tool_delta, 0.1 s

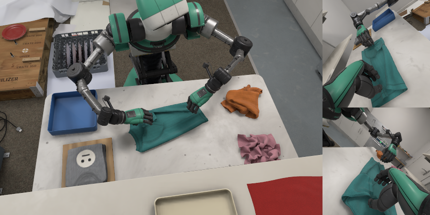R -73 1042 579, 30 95 9, 90 -32 31, 53, tips 14 13 124, 22 81 126, 4 80 126, -13 81 122, -28 83 109. L 183 1023 656, 0 100 0, 90 0 44, 16, tips 15 -31 124, 21 -62 126, 4 -62 126, -13 -62 122, -28 -64 110. Base. Camera 1093, 1 85 53, 100 -2 0

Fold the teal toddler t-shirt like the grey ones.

R505498498508500500499t501501500i500500500m500500500r500500500l500500500 L500500500500500500499t500500500i500500500m500500500r500500500l500500500 B500500500
